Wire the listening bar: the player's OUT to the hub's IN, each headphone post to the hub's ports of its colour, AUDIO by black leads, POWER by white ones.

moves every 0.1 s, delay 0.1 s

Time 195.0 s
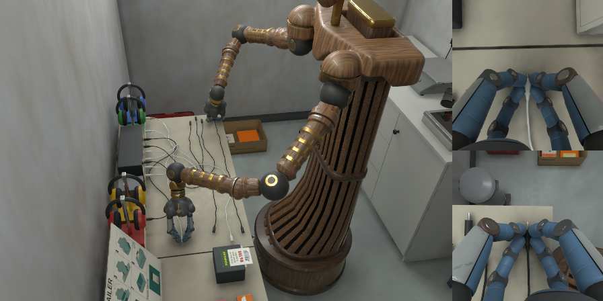C540 R484845742492587549579535451014t500483677i515500676m503517677r483497677e524740796 L454845519506587451437465430014t500517677i515500676m502484677r483502677e545765515

R498480495500489500500m498499500 L505480504500489501500
R493480491500484500500r502502499 L510480509500484500500
R487484487500483500500 L516484513500483500500e491498505
R483488484500483500500 L518489515500483500500e492494502
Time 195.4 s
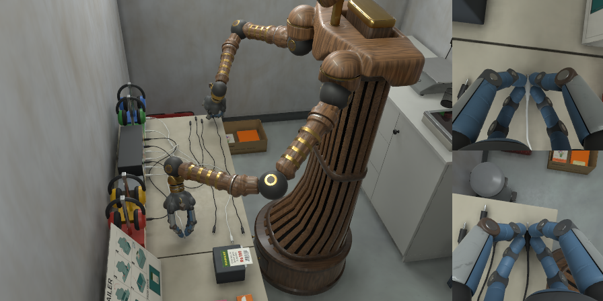C540 R481837739484587547587535465015t500483677i515500676m502518678r482498678e523733796 L457837521514587453451465420015t500517677i515500676m502483678r482502678e544765516

R482491482500483501500 L519491515500482499500e492491501
R483493481500482501500 L520493516500482499500e492492502
R484494481500482500500 L520494518500482499500e494494502
R485495481500483500500 L520496519501482499500e494494502
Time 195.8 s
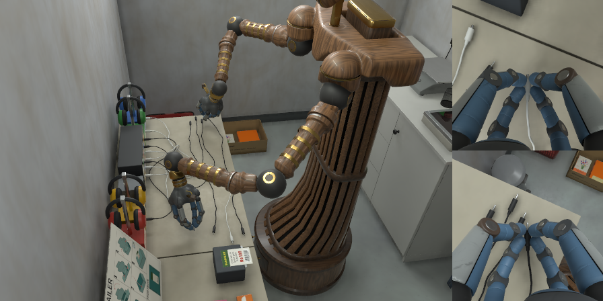C540 R474834733473586542592536486015t500483677i515500676m502518678r482499678e518727793 L465834527525587457470464411015t500517677i515500676m502483678r482502678e543762515

R485498480500483500500 L519498520501482499500e493496503
R486500478499483501500 L517500521500482500500e493498504
R489502477499483501500 L515502522500483500500e493499505
R490503477500482500500 L513503523501483499500e493499506
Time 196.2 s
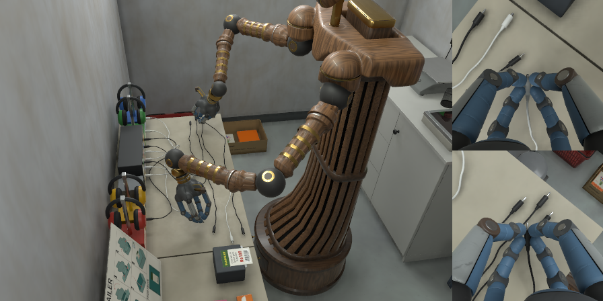C540 R465833722462586533592536514015t500483677i515500676m502518678r482499678e513723789 L474833538536587466498464407015t500517677i515500676m502483678r482502678e542761515

R491504477500482500500 L512505523501482499500e494502507
R491505477499483500500 L512507523501482500500e495503506
R492507477499483500500 L512508523501482500500e496502504
R492508478500483500500 L512508522501483500500e497500502
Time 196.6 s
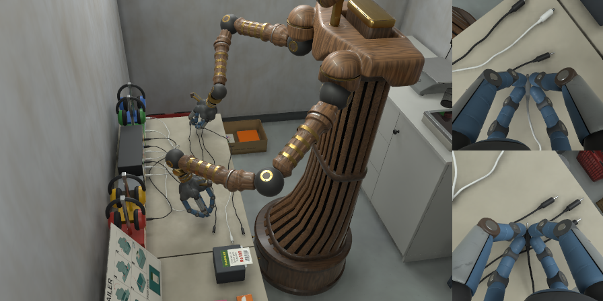C540 R460836711455587522586535538015t500483677i515500676m502518678r482499678e509721784 L479836548544587477523465409015t500517677i515500676m502483678r482502678e541761516

R490509479500483501500 L513509520500483500500e499500501
R485508485499483501500 L517508514500482500500e504499496
R480507495499482500500 L522506505501482500500e512497488
R482505501499486500500 L521505499501486500500e513495486
